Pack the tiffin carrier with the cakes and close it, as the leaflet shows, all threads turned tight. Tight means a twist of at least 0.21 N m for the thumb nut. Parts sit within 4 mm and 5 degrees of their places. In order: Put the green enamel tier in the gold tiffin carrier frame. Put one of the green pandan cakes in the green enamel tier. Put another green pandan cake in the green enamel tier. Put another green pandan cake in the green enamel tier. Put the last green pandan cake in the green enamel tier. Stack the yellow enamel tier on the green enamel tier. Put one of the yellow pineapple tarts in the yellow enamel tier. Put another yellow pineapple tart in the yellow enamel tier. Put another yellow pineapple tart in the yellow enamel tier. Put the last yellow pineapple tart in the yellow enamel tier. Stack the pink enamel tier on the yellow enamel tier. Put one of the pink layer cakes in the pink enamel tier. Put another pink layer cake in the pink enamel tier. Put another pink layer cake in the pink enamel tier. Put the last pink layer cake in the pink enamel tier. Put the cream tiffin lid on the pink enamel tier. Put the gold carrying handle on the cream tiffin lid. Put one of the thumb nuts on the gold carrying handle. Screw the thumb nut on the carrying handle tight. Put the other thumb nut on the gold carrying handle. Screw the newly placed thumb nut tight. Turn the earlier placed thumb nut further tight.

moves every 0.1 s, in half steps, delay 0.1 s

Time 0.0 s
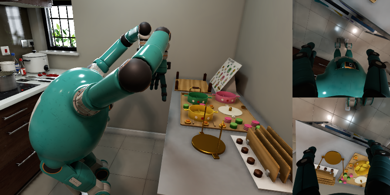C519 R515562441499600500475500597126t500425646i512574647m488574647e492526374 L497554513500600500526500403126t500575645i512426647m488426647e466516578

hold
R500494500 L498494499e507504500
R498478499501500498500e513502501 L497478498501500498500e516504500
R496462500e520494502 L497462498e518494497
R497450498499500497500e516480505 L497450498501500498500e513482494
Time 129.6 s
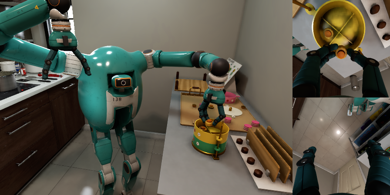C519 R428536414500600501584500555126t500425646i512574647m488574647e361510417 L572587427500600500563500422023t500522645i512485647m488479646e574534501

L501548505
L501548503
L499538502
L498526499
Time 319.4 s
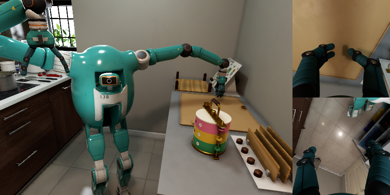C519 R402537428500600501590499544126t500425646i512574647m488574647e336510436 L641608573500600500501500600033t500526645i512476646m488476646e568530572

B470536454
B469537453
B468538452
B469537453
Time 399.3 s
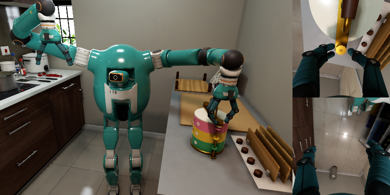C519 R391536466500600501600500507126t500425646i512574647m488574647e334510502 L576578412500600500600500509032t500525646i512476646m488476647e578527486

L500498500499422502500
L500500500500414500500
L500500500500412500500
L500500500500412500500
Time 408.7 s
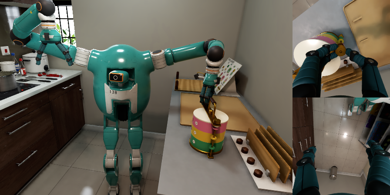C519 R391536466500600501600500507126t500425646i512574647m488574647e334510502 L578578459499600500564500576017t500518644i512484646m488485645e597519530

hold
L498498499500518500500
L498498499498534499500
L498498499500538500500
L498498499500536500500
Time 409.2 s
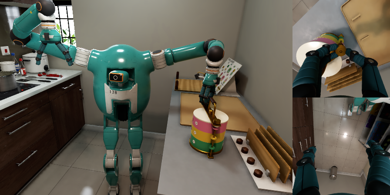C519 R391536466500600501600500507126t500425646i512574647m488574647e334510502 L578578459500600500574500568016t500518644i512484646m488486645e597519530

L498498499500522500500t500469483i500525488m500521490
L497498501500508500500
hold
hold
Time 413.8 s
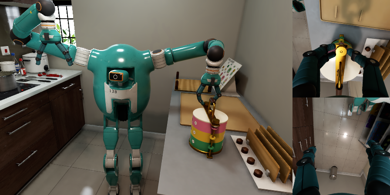C519 R391536466500600501600500507126t500425646i512574647m488574647e334510502 L577578459499600501600501499028t500523645i512478646m488478646e597519530

L500500500501408498500t500501500
L500500500501406498500
L500500500500428500500
L500500500500466500500m500499500
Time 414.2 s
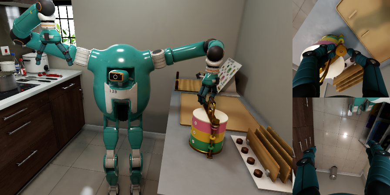C519 R391536466500600501600500507126t500425646i512574647m488574647e334510502 L578578459500600501577500564030t500524645i512477646m488477646e597519530

hold
hold
Lt500497500i500503500m500503500
Lt500496500i500504500
Lt500496500m500504500
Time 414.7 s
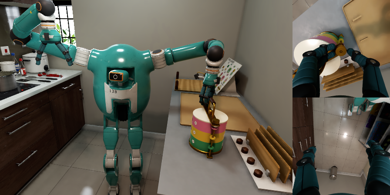C519 R391536466500600501600500507126t500425646i512574647m488574647e334510502 L578578459500600500566500575028t500523645i512478646m488478646e597519530

Lt500496500i500504500m500504500
Lt500498500i500504500
Lt500501500i500504500m500504500
Lt500494498i500503499m500503499
Lt500481492i500512495m500512495
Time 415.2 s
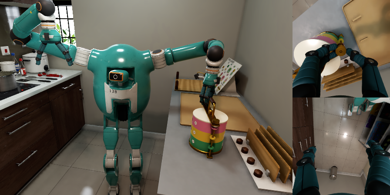C519 R391536466500600501600500507126t500425646i512574647m488574647e334510502 L578578459500600500566500575021t500520645i512483646m488482646e597519530

Lt500470485i500521491m500521491
Lt500468482i500523489m500523490
Li500524489m500523490
Li500523489
Lt500470483
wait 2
L498498499500516500500
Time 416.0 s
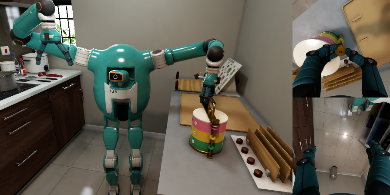C519 R391536466500600501600500507126t500425646i512574647m488574647e334510502 L578578459500600500566500575015t500517644i512485645m488484645e597519530

L498498499500532500500
L498498499500540500500
L498498499500538500500
L498498499500524500500
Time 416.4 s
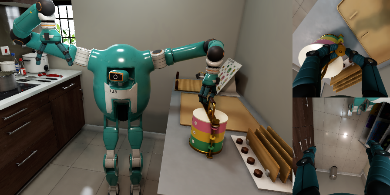C519 R391536466500600501600500507126t500425646i512574647m488574647e334510502 L578578459500600501581500558015t500517644i512485645m488484645e597519530

hold
hold
L498498499500518500500
L498498499500536500500
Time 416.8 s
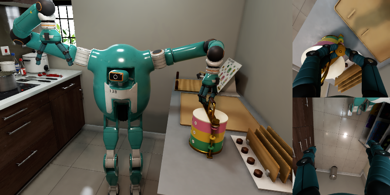C519 R391536466500600501600500507126t500425646i512574647m488574647e334510502 L578578459500600501586500552015t500517644i512485645m488484645e597519530

L498498499500542500500
L498498499500538500500
L498498499500524500500
L498498499500510500500
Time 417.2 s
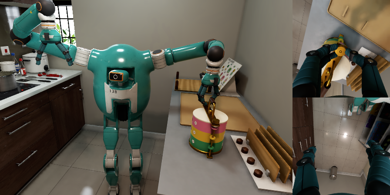C519 R391536466500600501600500507126t500425646i512574647m488574647e334510502 L578578459500600501596500528015t500517644i512485645m488484645e597519530

hold
hold
L498498499500518500500
L498498499500536500500
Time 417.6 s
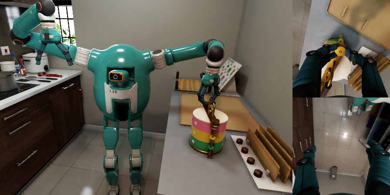C519 R391536466500600501600500507126t500425646i512574647m488574647e334510502 L578578459500600501597500525015t500517644i512485645m488484645e597520530

L498498499500542500500
L498498499500540500500
L498498499500526500500
hold
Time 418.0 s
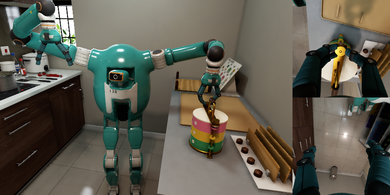C519 R391536466500600501600500507126t500425646i512574647m488574647e334510502 L578578458500600501600500498016t500517644i512484645m488484645e597520530

hold
L497498501500518500500
L497498501500536500500
L497498501500542500500
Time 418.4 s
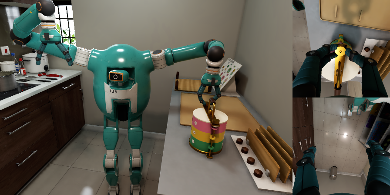C519 R391536466500600501600500507126t500425646i512574647m488574647e334510502 L578578458500600501599500489016t500517644i512484646m488484645e597520530

L497498501500540500500
L497498501500526500500
L497498501500512500500
hold
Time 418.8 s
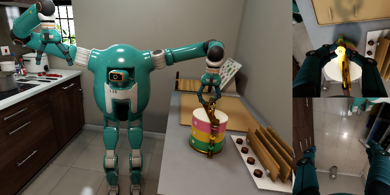C519 R391536466500600501600500507126t500425646i512574647m488574647e334510502 L578578458500600501595500468016t500517644i512484646m488485645e597520529

hold
L497498501500520500500
L497498501500536500500
L497498501500542500500
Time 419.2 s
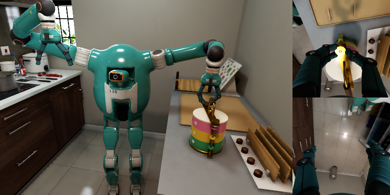C519 R391536466500600501600500507126t500425646i512574647m488574647e334510502 L578578458500600501592500460016t500517644i512484646m488485645e597520529

L497498501500540500500
L499498502500526500500
L499498502500512500500
Lt500470484i500526488
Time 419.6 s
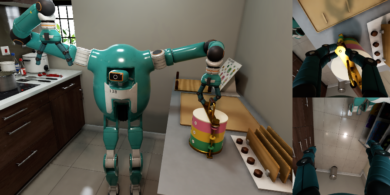C519 R391536466500600501600500507126t500425646i512574647m488574647e334510502 L578578458500600501582500442016t500517644i512483646m488485645e597520529

hold
L498498503500506500500
L498498503500520500500
L499498502500534500500
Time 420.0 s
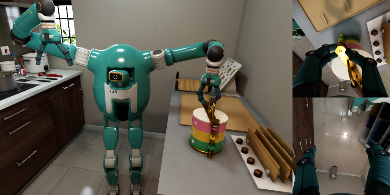C519 R391536466500600501600500507126t500425646i512574647m488574647e334510502 L578578458500600500580500439016t500517644i512483646m488486645e597520529

L501498503500540500500m500519492
L504498505500538500500t500472485m500514493
L504500505500524500500t500474486i500526488m500511495
Lt500476488i500525489m500507497
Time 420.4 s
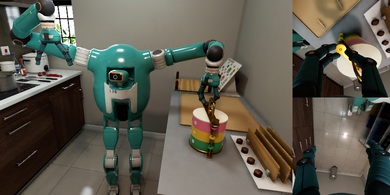C519 R391536466500600501600500507126t500425646i512574647m488574647e334510502 L577578458500600500561500421012t500516644i512481646m488492643e597520529

Lt500478489m500504498
Li500525489
L502500504t500484493i500519493m500503499
L504500505500496500500t500494498i500507498m500501500
L505500508500490500500t500501500i500499500m500499500
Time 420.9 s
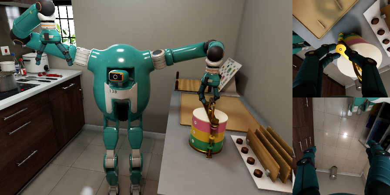C519 R391537466500600501600500507126t500425646i512574647m488574647e334510502 L577578458500600500560500420013t500516644i512481646m488491644e597520529

L506500509501480498500t500502500i500498500m500498500
L508500510501464498500t500502500i500497500m500497500
L508500510500436500500t500503500i500496500m500496500
L504500505500410500500t500505500i500497500m500489501
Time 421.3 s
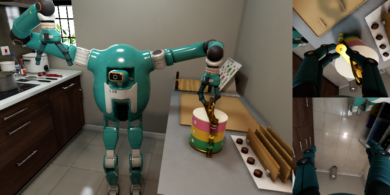C519 R391537466500600501600500507126t500425646i512574647m488574647e334510502 L578578459501600500571500430018t500520645i512479647m488489644e597520530

L502500504501398498500t500505500m500487502
L502500501501394498500m500487502
L500500500500394500500t500501500m500494501
L500500500500396500500m500499501
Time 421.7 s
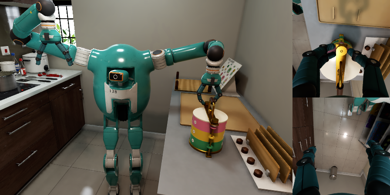C519 R391536466500600501600500507126t500425646i512574647m488574647e334510502 L579578459501600500600499495031t500525645i512476647m488477646e597520531

L500500500500398500500e499492502
Re497500501 L500500500500404500500
L500498500500440500500m500501500
L502508501503478499500
